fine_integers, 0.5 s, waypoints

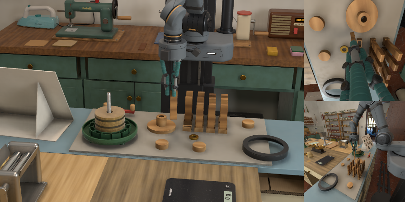R 499 -35 181, 0 0 -100, -75 -67 0, 14. Camera 2239 97 894, -91 -11 -40, -12 99 1
49878,-3516,18053,-28663,12850,82,1448

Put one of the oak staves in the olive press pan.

55898,-13775,19863,-31217,3737,-64,884
